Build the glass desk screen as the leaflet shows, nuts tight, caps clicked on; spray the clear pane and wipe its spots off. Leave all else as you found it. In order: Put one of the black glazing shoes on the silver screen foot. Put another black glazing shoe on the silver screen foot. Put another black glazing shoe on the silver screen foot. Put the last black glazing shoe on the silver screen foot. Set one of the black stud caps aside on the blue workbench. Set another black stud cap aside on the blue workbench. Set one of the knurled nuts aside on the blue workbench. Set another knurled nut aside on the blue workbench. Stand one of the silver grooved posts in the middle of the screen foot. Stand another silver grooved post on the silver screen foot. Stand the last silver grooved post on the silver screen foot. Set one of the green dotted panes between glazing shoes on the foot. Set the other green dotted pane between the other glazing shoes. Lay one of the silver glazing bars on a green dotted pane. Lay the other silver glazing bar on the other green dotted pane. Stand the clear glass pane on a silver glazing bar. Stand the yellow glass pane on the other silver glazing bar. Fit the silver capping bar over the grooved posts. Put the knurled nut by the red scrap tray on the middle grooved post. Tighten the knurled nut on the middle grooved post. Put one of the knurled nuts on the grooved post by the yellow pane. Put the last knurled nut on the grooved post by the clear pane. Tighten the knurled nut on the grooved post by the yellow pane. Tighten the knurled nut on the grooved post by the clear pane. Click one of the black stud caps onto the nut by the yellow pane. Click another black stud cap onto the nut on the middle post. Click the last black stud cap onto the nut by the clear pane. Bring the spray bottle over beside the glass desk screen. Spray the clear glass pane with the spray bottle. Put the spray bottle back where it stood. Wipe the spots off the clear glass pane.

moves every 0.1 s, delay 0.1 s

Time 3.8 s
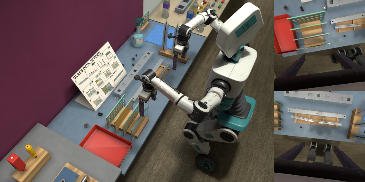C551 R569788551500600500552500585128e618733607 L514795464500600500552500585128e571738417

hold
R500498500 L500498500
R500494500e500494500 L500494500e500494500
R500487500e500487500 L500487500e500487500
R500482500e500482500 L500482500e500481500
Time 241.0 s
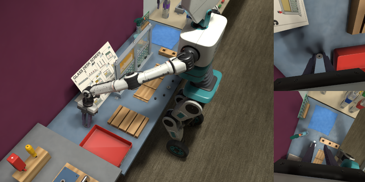C551 R544751661500600500597500475039e614709676 L414846464483594470587500451029e492750477

L500500500500500500490
hold
hold
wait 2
L500493500
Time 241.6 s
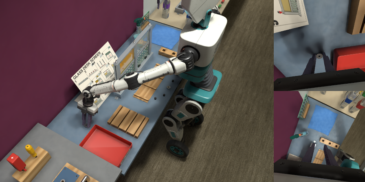C551 R544751661500600500597500475039e614709676 L413846464483594470587500451029e492750477

L500485501e499485493
L501472502500499500500e500475488
L503462505500498500500
L507459516500495499500
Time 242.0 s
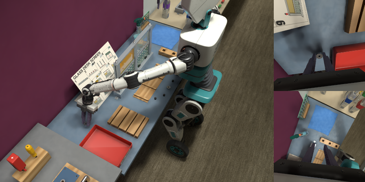C551 R544751661500600500597500475039e614709676 L413839464483594470587500451029e492744474

L511461527500491499500
L514466537500487500500
L516470541500486500500
L516473543500486499500e494483519
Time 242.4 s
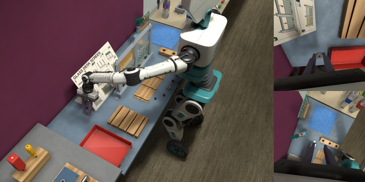C551 R544751661500600500597500475039e614709676 L418822475486594468593501463029e492733470

L516473544500485499500e493485523
L516472545500485499500e494488524
L517473544500485499500e496488524
L518473543500486499500
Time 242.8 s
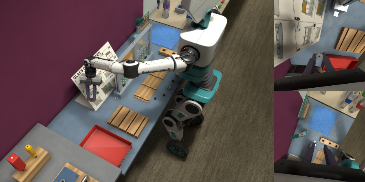C551 R544751661500600500597500475039e614708676 L425810494494594466599500484029e490727479

L519473543500486500500
L520472542500485500500
L521472542500485499500
L522472541500485499500
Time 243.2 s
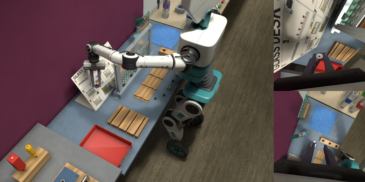C551 R544751661500600500597500475039e614709676 L433798513501594465600501506029e489722489

L524473540500486500500e501486524
L525472539500486500500e503485523
L526472538500485500500e503488523
L528472537500485499500e504489521
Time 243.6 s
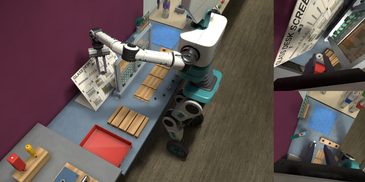C551 R544751661500600500597500475039e614709676 L445784533510594467595501530029e490715502

L530472536500485499500e505488520
L531472536500485500500e506488518
L531473535500486500500e507488517
L533473534500486499500e509484518
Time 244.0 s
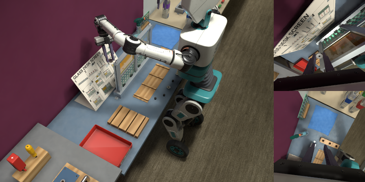C551 R544751661500600500597500475039e614709676 L458772549517594470586501551029e492709510

L534472533500485499500e511481517
L534472532500485500500e510483516
L534473532501486500500e509486515
L534473532501486499500e511487516
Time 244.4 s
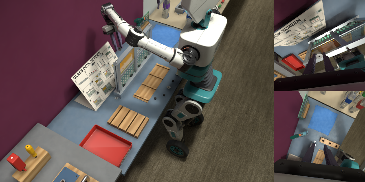C551 R544751661500600500597500475039e614708676 L471761561522594473575501567029e496703516

L535473532500485499500
L536475534500485500500
L534482533500486500500
L524504523500490499500
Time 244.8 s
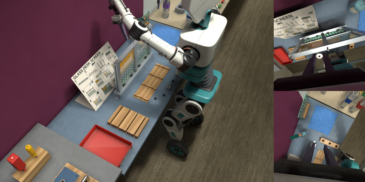C551 R544751661500600500597500475039e614709676 L488749577528594480556501583029e502697525

L513525512500494499500e497505499
L504528504
L501518501501499500500
L500509500
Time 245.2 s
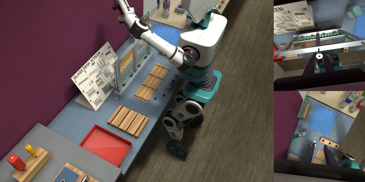C551 R544751661500600500597500475039e614709676 L494757582530594482549501587029e500700524

hold
hold
hold
L500500499
L500502498
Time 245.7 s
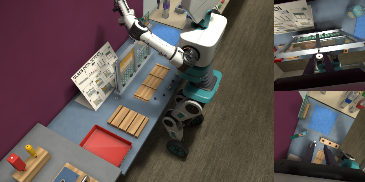C551 R544751661500600500597500475039e614709676 L494758582530594483549500587029e500700524

L500503498
L500505499
L500505500
L500505501
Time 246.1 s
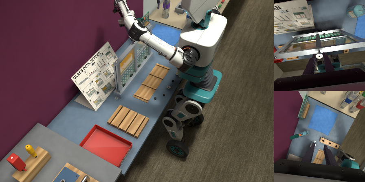C551 R544751661500600500597500475039e614709676 L494760582530594483549500587029e499700523

L500506500
L501506500
L500505500
L500505500
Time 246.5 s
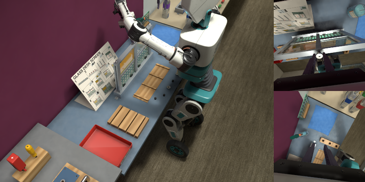C551 R544751661500600500597500475039e614709676 L494762582530594483549500587029e499702523

L500505500
L500505500
L500504500
L500503500
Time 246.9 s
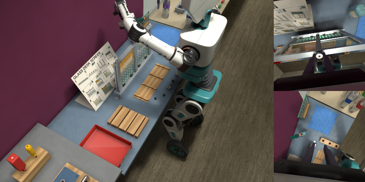C551 R544751661500600500597500475039e614709676 L494764582530594483549500587029e498703523

L500503500
L500500500
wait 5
L500500500500500500510
hold
hold
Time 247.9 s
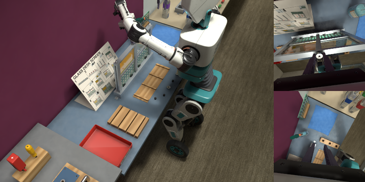C551 R544751661500600500597500475039e614709676 L494764582530594483549500587029e498703522

hold
hold
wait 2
L500500500501500501500
L500501500502500503500
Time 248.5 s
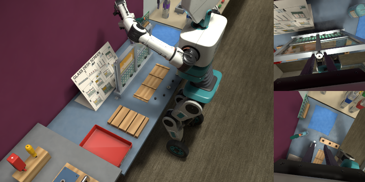C551 R544751661500600500597500475039e614709676 L494764582530594483549500587039e498702522

L500501500503500506500
L500501501505500509500
L500501501506500511500
L500501500507500512500
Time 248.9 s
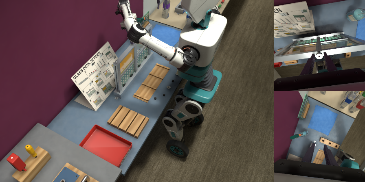C551 R544751661500600500597500475039e614709676 L494765582517598489549501587039e498699516

L500501500507500512500
L500500500506500510500
L500500501505500507500
L499500501503500505500e503493493
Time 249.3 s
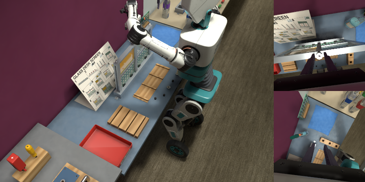C551 R544751661500600500597500475039e614709676 L494765582503600498549500587039e498695509

L499500500
hold
hold
L500500500500500500461
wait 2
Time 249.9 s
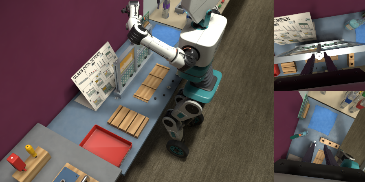C551 R544751661500600500597500475039e614709676 L493765582500600500549500587039e499693507

hold
hold
hold
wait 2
L500500500500522500500
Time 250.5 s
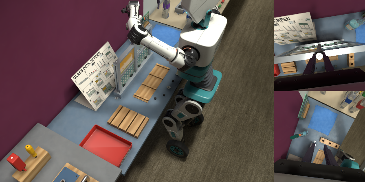C551 R544751661500600500597500475039e614709676 L493765582500600500549501587029e499693507

L500500500500543500500e494510499
L500500500500551500500
L500500500500551500500e495509499
L500500500500551500500
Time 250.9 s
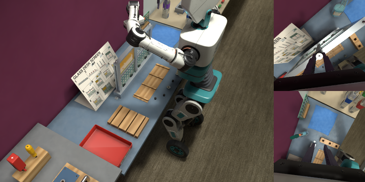C551 R544751661500600500597500475039e614709676 L493765582500600500594500534029e496698507

L500500500500552500500e496509500
L500500500500552500500
L500500500500551500500e496508501
L500500500500551500500
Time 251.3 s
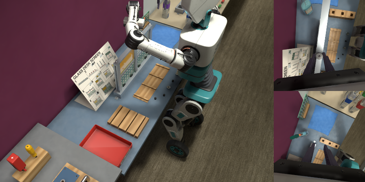C551 R544751661500600500597500475039e614709676 L493765582500600500594500467029e495701507

L500500500500552500500
L500500500500552500500e497508501
L500500500500551500500
L500500500500551500500e498506501
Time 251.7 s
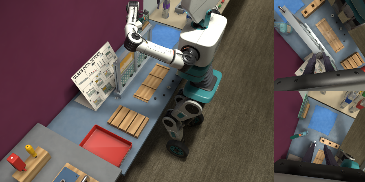C551 R544751661500600500597500475039e614709676 L493765582500600500544500410029e493705507

L500500500500552500500
L500500500500552500500
L500500500500551500500e498506502
L500500500500551500500
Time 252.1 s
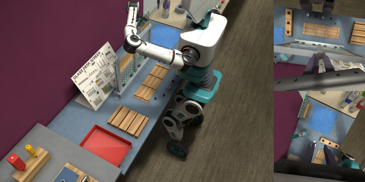C551 R544751661500600500597500475039e614709676 L493765582500600500468500405029e492709508

L500500500500552500500
L500500500500552500500e499504502
L500500501500548500500
L500500501500530500500
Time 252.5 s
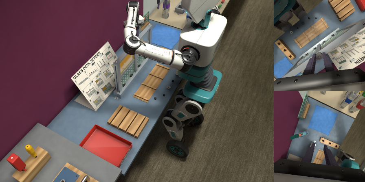C551 R544751661500600500597500475039e614709676 L493766582500600500411500454029e491711508

hold
hold
hold
L500500500500500500510
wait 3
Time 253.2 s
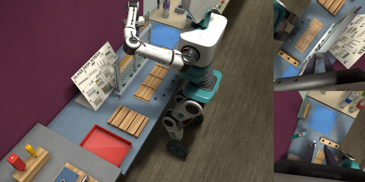C551 R544751661500600500597500475039e614709676 L493766582500600500404500471029e491712508

hold
hold
L500500500500488500500
L500500500500467500500
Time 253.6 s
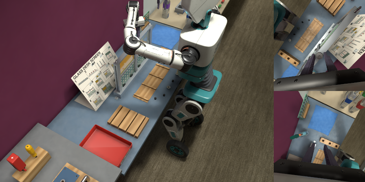C551 R544751661500600500597500475039e614709676 L493765582500600500404500471039e491712508

L500500500500452500500e502493498
L500500500500447500500
L500500500500447500500
L500500500500447500500e502492499
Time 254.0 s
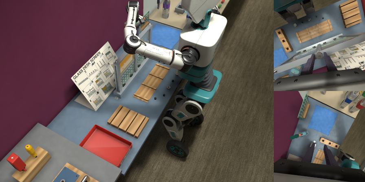C551 R544751661500600500597500475039e614709676 L493765582500600500449500414039e492710508

L500500500500447500500
L501499500500447500500e503490499
L500500499500447500500
L500500500500447500500
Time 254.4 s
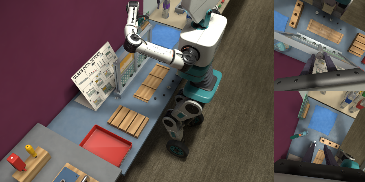C551 R544751661500600500597500475039e614708676 L493765582500600500526500403039e493706507

L500500500500447500500e504491500
L500500500499447500500
L500500500500447500500e504490501
L500500500500447500500
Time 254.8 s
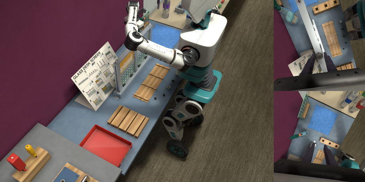C551 R545751661500600500597500475039e614709676 L494766582500600500588500452039e495702507

L500500500500447500500e505490500
L500500500500447500500
L500499501500447500500e505490500
L500499500500447500500
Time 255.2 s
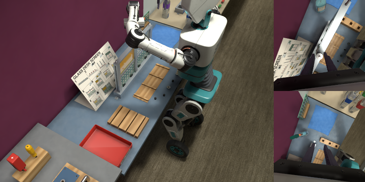C551 R544751661500600500597500475039e614709676 L493766582500600500596500530039e497698507

L500500500500446500500e506488500
L500501500500447500500
L501500500500447500500e507488500
L500500500500447500500
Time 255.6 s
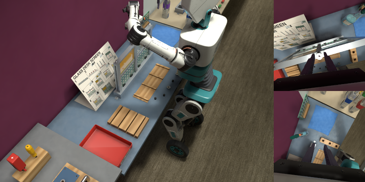C551 R544751661500600500597500475039e614708676 L493766582500600499545501589039e499693508

L500499500501447500500e508488501
L500500500501447500500
L500500500500447500500e510487502
L500500500500447500500
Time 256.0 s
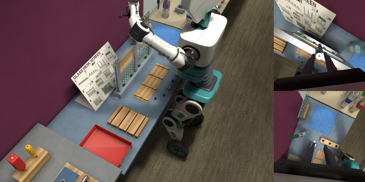C551 R544751661500600500597500475039e614709676 L493766582500600500466500594039e503688508

L500499500500459500500
L500500500500480500500
hold
hold
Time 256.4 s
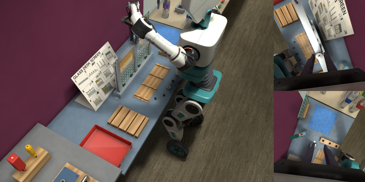C551 R544751661500600500597500475039e614709676 L493766582500600499426500568039e505685509

L500500500500501500461
hold
hold
hold
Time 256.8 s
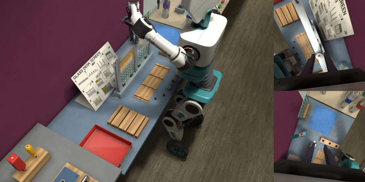C551 R544751661500600500597500475039e614709676 L493766582500600499427500568029e505686509

hold
hold
L500500500500512500500
L500500500500534500500e495506497
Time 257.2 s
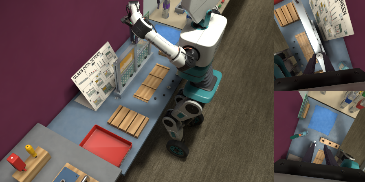C551 R544751661500600500597500475039e614709676 L493766582500600499432500573029e504686509

L500500500500549500500
L500500500500554500500e491512497
L500500500500554500500
L500500501500554500500e492512498
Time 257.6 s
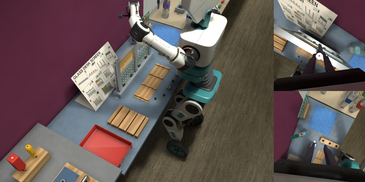C551 R544751661500600500597500475039e614709676 L493766582500600500503500600029e501691507

L500500501500554499500
L500500500500555499500e493511499
L500500500500555500500
L501500500500554500500
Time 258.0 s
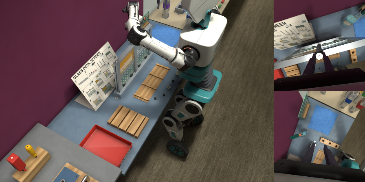C551 R544751661500600500597500475039e614708676 L493766582500600500575500566029e497696507

L500500500500554500500e495510500
L500500500500554500500
L500500500500554500500e496509500
L500500500500555500500
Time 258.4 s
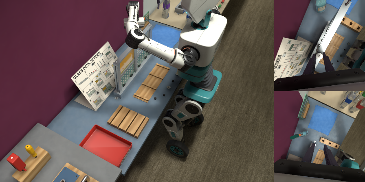C551 R544751661500600500597500475039e614709676 L493766582500600500600500500029e496700507

L500500501500555500500
L500500501500554500500e497507501
L500500500500554500500
L501500500500554500500
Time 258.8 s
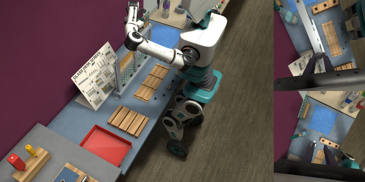C551 R544751661500600500597500475039e614709676 L493766582500600500568500427029e494704507

L501500500500554500500e497508500
L500500500500555500500
L500500500500555500500e498506501
L500500500500554500500
